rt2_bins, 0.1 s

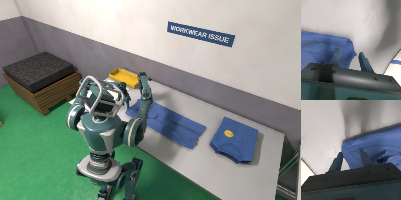R 621 -70 876, -2 -4 -100, -36 -93 5, 50. L 415 27 879, -2 -5 -100, 36 93 -6, 50. Base. Camera -584 -529 1923, 72 23 -66, 31 -95 0

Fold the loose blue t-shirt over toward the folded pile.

0 129 128 127 129 129 131 140 127 126 127 129 128 131 138 128 128 128
